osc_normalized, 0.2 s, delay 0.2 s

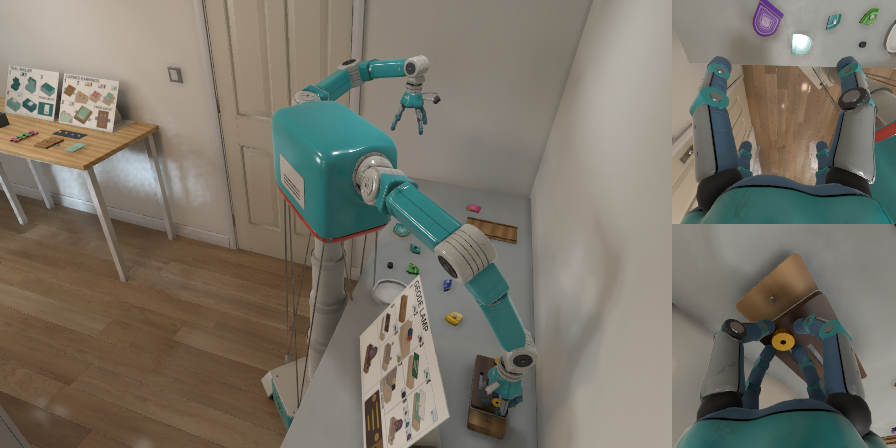R 136 -702 63, 1 1 -100, 62 78 1, 32, tips 0 -23 123, 23 0 123, 0 23 123, -23 0 123. L 423 175 438, 0 0 -100, 0 -100 0, 126, tips 0 73 123, 73 0 123, 0 -73 123, -73 0 123. Base. Camera -541 -1082 1058, 38 73 -57, 89 -45 2

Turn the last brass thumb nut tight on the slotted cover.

[0.002, 0.000, 0.003, -0.003, -0.003, 0.707, 0.49, 0.000, 0.000, 0.000, 0.000, 0.000, 0.000, 0.000, 0.000, 0.000, 0.000, 0.000, 0.000, 0.000, 0.000, 0.000, 0.000, 0.000, 0.000, -1.00, 0.000, 0.000, 0.000, 0.000, 0.000, 0.000, 0.000, 0.000, 0.000, 0.000, 0.000, 0.000, 0.000, 0.000, 0.000]
